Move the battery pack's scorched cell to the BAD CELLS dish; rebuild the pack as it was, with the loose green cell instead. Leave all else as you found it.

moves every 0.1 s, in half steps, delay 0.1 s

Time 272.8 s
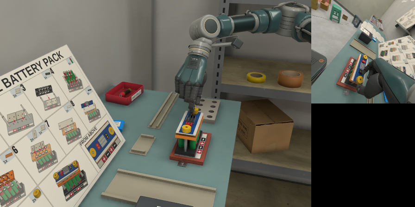C526 R528602454500600500467500405021t515522624i515572625m506543574r490540566l478539559e607552509

R502498496500380500500e396500466
R501500497499380498500e401490460
R502498499502380499500e404482453
R502498499502380499500
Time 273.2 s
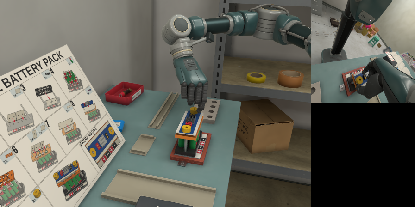C526 R528602454500600499548499412021t515522624i515572625m506543574r490540566l478539559e588553503

R501498497503380501500e426470450
R501500497503380501500e439440447
R502496499503380501500e454412444
R502498499502380499500e469416449
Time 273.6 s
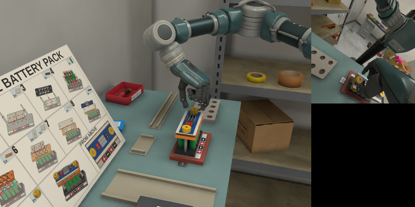C526 R528602453499600499597500477021t515522624i515572625m506543574r490540566l478539559e573546493

R503498501502394499500
R502498499502416499500e492478484
R500498500502446499500
R499498498500474500500
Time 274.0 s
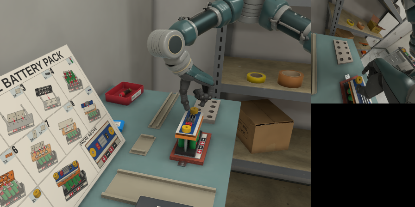C526 R528602454500600500588500548021t515522624i515572625m506543574r490540566l478539559e569535486

R501500497
hold
hold
hold
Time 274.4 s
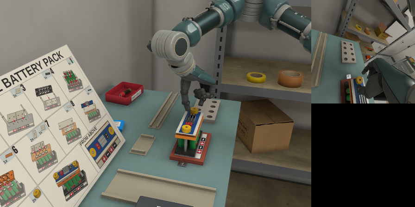C526 R528602454500600499582500558021t515522624i515572625m506543574r490540566l478539559e569535486

R501508497t500504500i500497500
R501514497
R501512497t500504500i500497500
R502506496t500503500i500497500
Rt500503500i500497500
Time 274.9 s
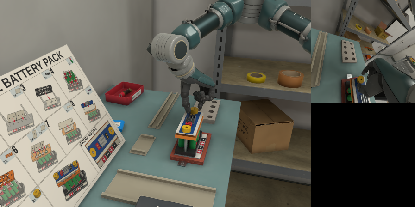C526 R528604454500600499582500557016t515526624i515570625m506543574r490540566l478539559e568536486

R502500496501504502500t500503500i500497500
R501498497501524502500t500503500i500497500
R501498497500548500500t500503500i500497500e501502502
R502498499500580500500t500499500i500497500
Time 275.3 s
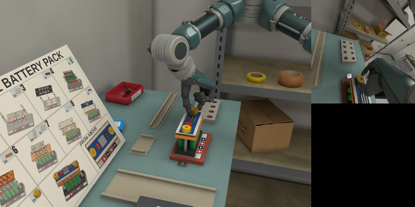C526 R528605454499600500585500553011t515529624i516566625m506543574r490540566l478539559e568536486

R502498499500604500500i500496500e514512517
R502500499500616500500t501500500i499500500
R502500499500618500500t501506499i500496499m500500499r500500499e540512536
R502500496501620502500t501512497i501491497m500500497r500500497l501500497
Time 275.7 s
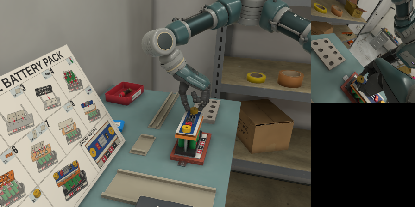C526 R528604454500600500599500489011t515528624i515565625m506543574r490540566l478539559e571538489

R502500496501620502500t501514496i502488496e569504546
R503500498501620502500i502488496m500500497r500500497
R502498496501618502500t502513497m500500497r500500497l501501498e592522552
R502498496499618503500m500500497l501501498
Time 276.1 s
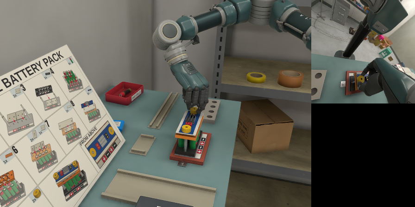C526 R528605454500600501558501419007t514531624i516563625m506543571r490540563l479539557e584539498

R502500496499618503500t503513496m500500497r500500497l500500498e603512540
R502500496499618503500i501489497m500500497l500500498
R502500496500614500500m500500497r500501497l500500498e590488517
R502500496500602500500
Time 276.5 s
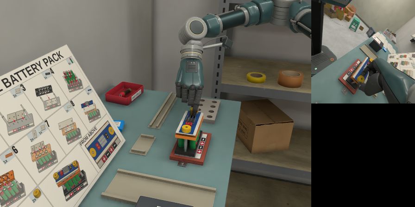C526 R528604454500600501480501402007t514531624i516563625m506543567r490540560l479540554e604542506

R502500496501590502500m500500497r500501498l500501498e555474500
R502500496501582502500
R502498496501576502500e526480495
R502500496503572501500m500502499r500501499l500501499e516500502
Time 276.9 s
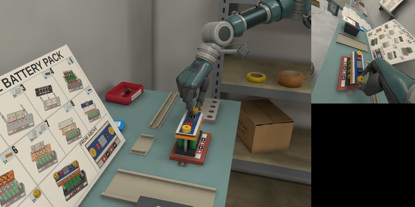C526 R528604454500600499419500441007t514531624i515563625m507543563r490541557l478541551e617536506

R501500497503570501500e503516505
R501500497503574501500e489526505
R501498497503582501500e473524503
R499498498503588501500
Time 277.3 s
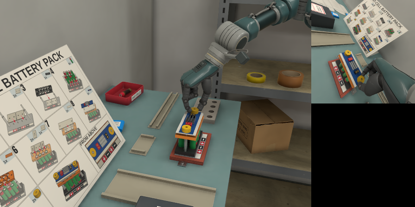C526 R528605454500600499402500480008t514531624i515563625m507545562r490542556l478542551e617538507

R499498498503598501500
R499498498503606501500
R498496497504614499500e383454453
R499496498504618499500
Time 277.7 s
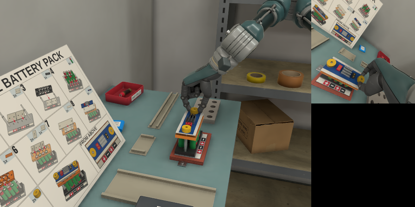C526 R528605454500600498415501553008t514531624i515563625m507545562r490542556l478542551e598534502

R499496498506604501500e396468444
R501496497504580499500t504513497r499501499
R501496497504550499500
hold
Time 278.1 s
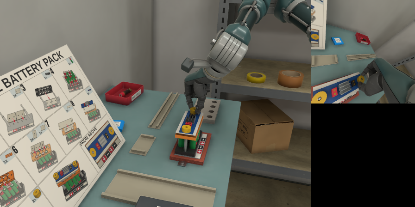C526 R528605454500600499461501592008t514531624i515563625m507545562r490542556l478542551e584530494

hold
hold
R501496497500496500500t502508498i501492498
R501496497500494500500t500502500i500498500
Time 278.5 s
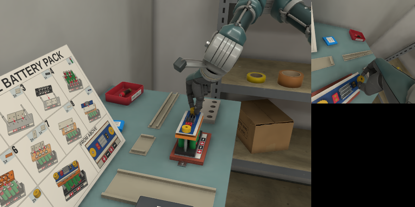C526 R528605454500600500470500595008t515531624i515563625m507545562r489543556l478542551e581530493

Rt500499500i500501500
R501494497502494499500t500499500i500501500
R501488497500476500500t500498500i500502500
R502484499500452500500t500498500i500502500
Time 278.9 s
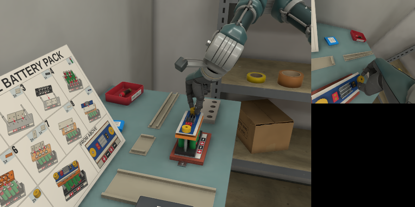C526 R528604454500600500465500594011t514530625i515565625m507545563r489543556l478542551e583530494

R504490499500422500500t500493500i500505500m500500502r500499502l500499501e579512543
R502496499500398500500m500499506r500498506l501497503e604528551
R502500496500386500500r500499504l500499504
R502500496500386500500m500500506l501499503
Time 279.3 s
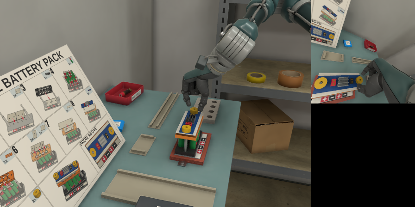C526 R528602454500600500420500560019t514523625i515570625m507544567r490541559l478540553e602534503

R501500497500394500500i500501500m500500502r500499505l501499505e599546533
R501500497500402500500m500500502
R501500497499410498500t501500500m500500502r500499504l500500504
R501500497497414499500r500500502
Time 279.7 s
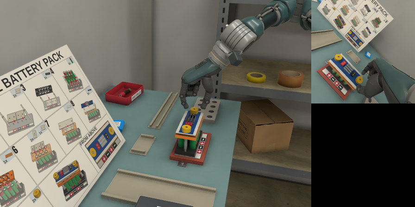C526 R528602454501600501400501499020t514523624i515571625m507544570r490540564l479539558e614541508

R499500498498416501500m500500502
R501500497498416501500e497538507
R501500497500412500500m500500502e478554507
R502500499500408500500e462554504
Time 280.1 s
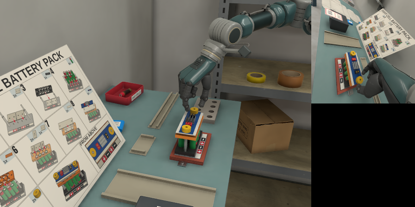C526 R528602454500600500417500444020t515523624i515572625m507544572r490540566l478539560e617546509

R501500497500400500500m500499501
R502498496499390498500
R501498494499382498500
R502498496500380500500e397504472
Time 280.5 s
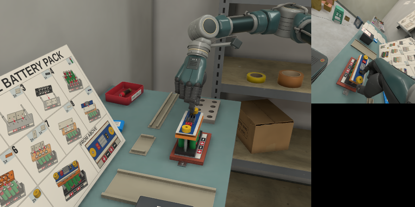C526 R528602454500600500471501404020t515523624i515571625m507543574r490540566l478539560e606553509

R501500497500380500500
R502498499500380500500e403488459
R502500499502380499500
R502498499502380499500e417478452
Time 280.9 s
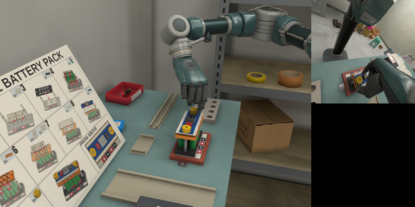C526 R528602454500600499552499414020t515523624i515571625m507543574r490540566l478539560e587554502

R501498497502380499500e426450446
R501498497503380501500e441420443
R502496499503380501500e457408442
R503496501503380501500e470434455
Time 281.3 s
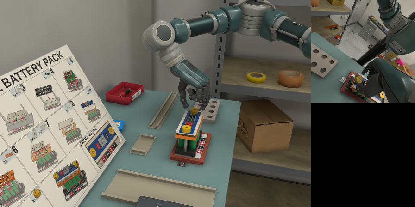C526 R528602453500600499598500481020t515523624i515571625m507543574r490540566l478539560e572545492

R502498499502398499500
R502500499502420499500e493480486
R500500500502452499500
hold
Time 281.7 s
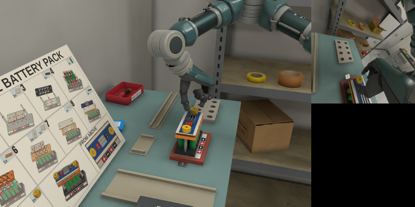C526 R528602454500600500587500550020t515523624i515571625m507543574r490540566l478539560e569535486

R502500496500496500500
hold
hold
R501506497t500501500i500499500
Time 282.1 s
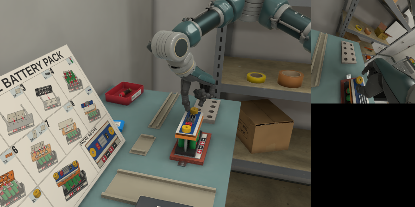C526 R528602454500600500581500558020t515523624i515571625m507543574r490540566l478539560e569534485

R499514496t500505500i500495500
R501514497t500505500i500495500
Rt500505500i500495500
Rt500505500i500495500
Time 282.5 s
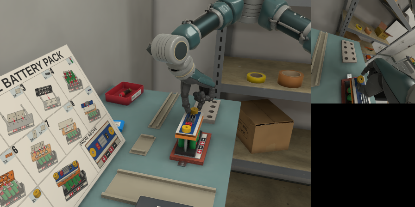C526 R528604454500600500582500558014t515526624i515568626m507543574r490540566l478539560e568535485

R501498497500504500500t500504500i500495500
R501498497500524500500t499500500i500498500e499498498
R501500497501548502500t500506498i501493498r500500499l501500499
R501500497501580502500t501512496i502486495m500500497r500500497l501500497e507510510
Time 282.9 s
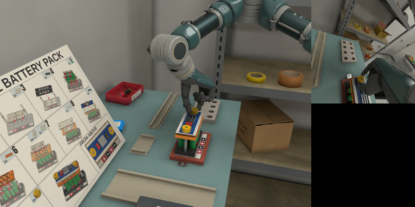C526 R528604454500600500585500553010t515529625i515565626m507543574r490540566l478539560e568535485

R502500496500604500500t502514496i503485495e515514519
R501500497498618501500t501507498i501491497m500500497r500500497l501500497
R501500497499620503500t502509497i501490497m500500497r500500497e542512537
R503500498501618502500t502509498m500500497l501501498
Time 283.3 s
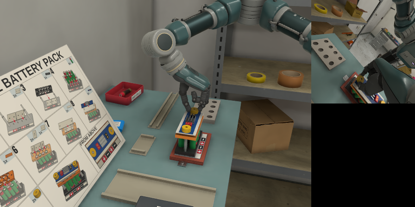C526 R528605454500600500598500479007t515531624i516563625m507543571r490540562l479539556e573538491

R502498496500618500500t502511497i501488496m500500497r500500497l500500498
R502500496500620500500i502489497m500500497l500500498
R502500496501620502500t502512497i502489497m500500497r500501497l500500498
R502500496501620502500m500500497l500501498
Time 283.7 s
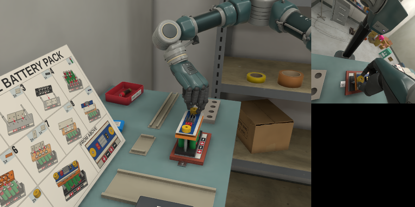C526 R528605454500600500550500413008t515531624i516563625m507543567r490540559l479540553e589541501

R502500496499618503500t502514496i501487496r500501498
R501500497499616503500t503516495i502486495m500501498r500501498l500501499
R501500497500614500500r500501499l500501499
R501500497500604500500r500501499l500501499
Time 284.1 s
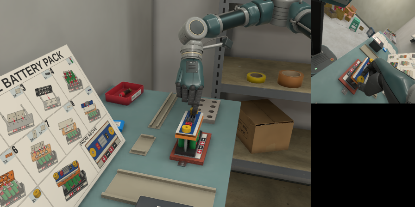C526 R528604454500600501480501402008t515531624i515562625m507544564r490541557l478541552e604542506

R502500496501592502500m500501499r500502499
R502500496501584502500e542476498
R502500496501578502500
R502500496500574500500e514496500
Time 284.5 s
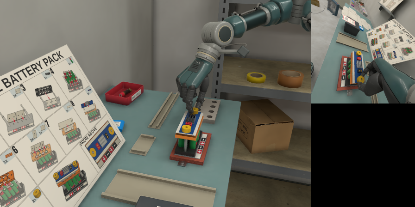C526 R528604454500600500423500436008t514531624i516562625m507545563r490543556l478542551e616540508

R501500497502574499500e502520506
R501500497503580501500e484530506
R499498498503586501500t505516495
R499498498503594501500
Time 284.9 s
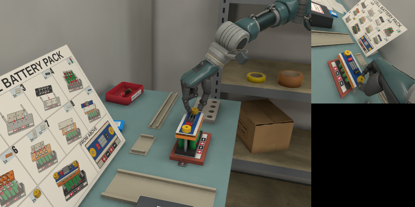C526 R528605454501600499401500483008t514531624i516562625m507545562r490543556l478542551e617541508

R498498497503602501500
R498498497503610501500e394456463
R498498497503616501500
R499496498504616499500
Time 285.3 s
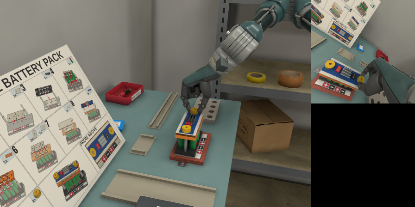C526 R528605454500600498413501550008t515531624i516562625m507545562r490543556l478542551e602536504

R501496497504598499500e404480449
R501496497504574499500
R501496497503540501500
R499496496502516499500t506515495
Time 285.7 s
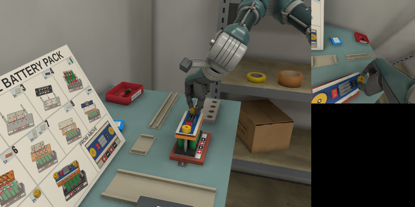C526 R528605454499600499464501593008t514531624i516563625m507545562r490543556l478542551e583531495

hold
hold
hold
R498498497502496499500t502508498i501492498
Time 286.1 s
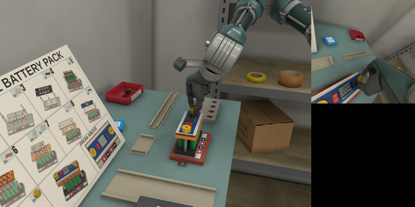C526 R528605454500600499471501596008t516532624i516563625m507545562r490543556l478542551e581531494

R499496498502494499500t499500500i500499500
Rt500499500i500501500
R501492497502494499500t500499500i500501500
R501488497500476500500t500498500i500502500
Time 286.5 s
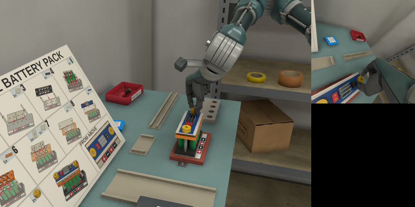C526 R528605454500600500468500595010t515530624i515564625m507545562r490543556l478542551e582531494

R501484497500452500500t500497500i500502500e547498524
R502488499500420500500t500494500i500505500m500499504r500498504l500499503e577512540
R503496498500396500500m500498507e605528553
R503500498500386500500t500496500m499498507r500498507l501498506
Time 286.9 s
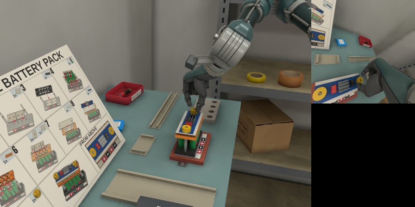C526 R527602453500600500440501580015t515526624i515568625m507545563r490543557l478541551e590531498

R503500498500386500500i500502500m499500506
R501500497500394500500m500500505r500500504l500500503
R501500497500404500500m500500502r500500502l500500502e578534520
R501500497500410500500m500500502r500500502
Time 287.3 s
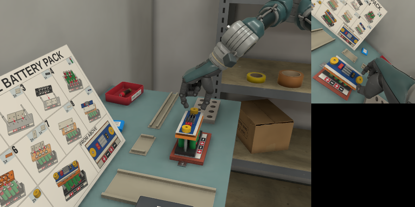C526 R528602454501600500401501516020t515523624i516571625m506543572r490541564l478539557e611541507

R499500498498414501500
R499500498498416501500l501500501
R499500498498416501500e497536507
R501500497500412500500l500500501e477546505
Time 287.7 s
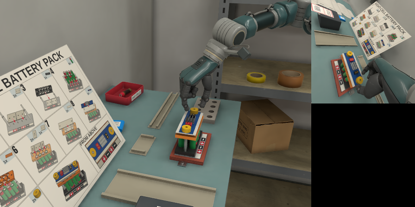C526 R528602454500600500410500456020t515523624i516572625m506543574r490541565l479539559e618545509

R503502498499408498500e462554504
R503500498499400498500
R502498496500390500500
R499498496500382500500
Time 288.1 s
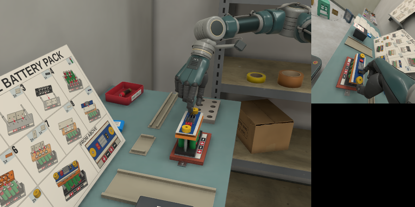C526 R528602454500600500462500408020t515523624i516572625m506543574r490541566l478539560e606554509

R499498496500380500500
R501500497500380500500e397500465
R503498498500380500500e403486459
R502498499502380499500
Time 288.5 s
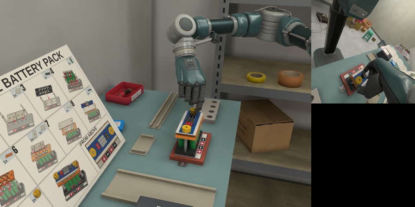C526 R528602454499600499543499410020t515523624i516572625m506543574r490541566l478539560e587554502

R502498499502380499500e415482451
R501500497504380499500e428458449
R502498499503380501500e443422447
R502496499503380501500e456410445
